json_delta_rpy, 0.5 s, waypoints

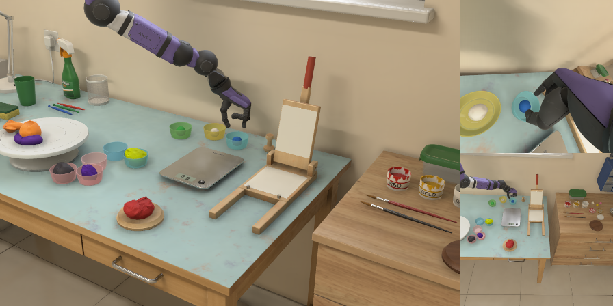R 294 278 75, -5 -5 -100, 74 67 -7, 18, tips 15 21 122, 15 73 123, 6 36 87, -9 32 79, -18 32 71. Base. Camera 1138 -1121 773, -47 76 -44, 85 53 1

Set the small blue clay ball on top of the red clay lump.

{"arm": {"position": {"x": 4.0, "y": 0.4, "z": -13.7}, "rotation": {"roll": 0.2, "pitch": 0.0, "yaw": 0.0}, "grip": 0.16, "thumb": {"thumb_x": 0.0, "thumb_y": 3.5, "thumb_z": 0.0}, "index": {"index_x": 0.0, "index_y": -3.0, "index_z": 0.0}, "middle": {"middle_x": 0.4, "middle_y": 0.0, "middle_z": 0.0}, "ring": {"ring_x": 0.0, "ring_y": 0.2, "ring_z": -1.0}, "little": {"little_x": 0.3, "little_y": 0.3, "little_z": 0.7}}}
